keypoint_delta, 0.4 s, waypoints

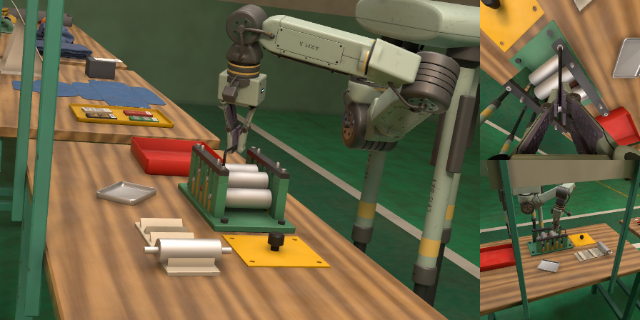R 36 321 1597, 5 98 18, -95 -1 32, 3. Base. Camera 474, 3 22 98, 99 -13 0

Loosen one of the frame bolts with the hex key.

R487500503482501506489500493 B500500500
